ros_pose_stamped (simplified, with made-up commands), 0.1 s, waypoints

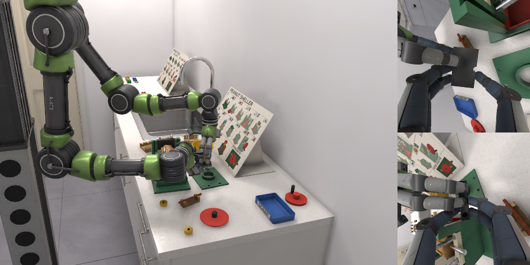R 489 -174 125, 57 50 -65, -15 -72 -68, 10, tips 0 -13 144, 12 14 146, -12 14 146. L 523 -166 122, -32 -60 -73, 39 62 -68, 38, tips 0 28 145, 12 -28 147, -12 -26 147. Base. Camera 124 -1182 709, 31 86 -39, 94 -33 3
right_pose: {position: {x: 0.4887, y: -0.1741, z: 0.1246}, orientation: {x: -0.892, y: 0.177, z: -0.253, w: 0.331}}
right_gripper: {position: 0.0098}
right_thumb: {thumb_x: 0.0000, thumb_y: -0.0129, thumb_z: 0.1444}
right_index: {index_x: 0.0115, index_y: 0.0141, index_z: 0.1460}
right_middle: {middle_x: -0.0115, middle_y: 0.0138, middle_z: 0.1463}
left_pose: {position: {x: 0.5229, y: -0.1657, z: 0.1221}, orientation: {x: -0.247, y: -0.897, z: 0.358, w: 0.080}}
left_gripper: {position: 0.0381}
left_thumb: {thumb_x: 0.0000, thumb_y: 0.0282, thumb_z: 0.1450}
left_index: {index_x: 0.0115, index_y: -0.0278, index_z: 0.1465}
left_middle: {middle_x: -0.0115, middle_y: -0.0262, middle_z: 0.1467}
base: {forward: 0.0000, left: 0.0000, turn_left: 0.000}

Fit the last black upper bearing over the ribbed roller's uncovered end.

right_pose: {position: {x: 0.4888, y: -0.1740, z: 0.1251}, orientation: {x: -0.892, y: 0.177, z: -0.253, w: 0.332}}
right_gripper: {position: 0.0000}
right_thumb: {thumb_x: 0.0000, thumb_y: 0.0111, thumb_z: 0.1321}
right_index: {index_x: 0.0115, index_y: -0.0048, index_z: 0.1376}
right_middle: {middle_x: -0.0115, middle_y: -0.0071, middle_z: 0.1373}
left_pose: {position: {x: 0.5233, y: -0.1658, z: 0.1225}, orientation: {x: -0.245, y: -0.897, z: 0.359, w: 0.081}}
left_gripper: {position: 0.0464}
left_thumb: {thumb_x: 0.0000, thumb_y: 0.0330, thumb_z: 0.1450}
left_index: {index_x: 0.0115, index_y: -0.0325, index_z: 0.1466}
left_middle: {middle_x: -0.0115, middle_y: -0.0324, middle_z: 0.1467}
base: {forward: -0.0003, left: -0.0001, turn_left: 0.000}
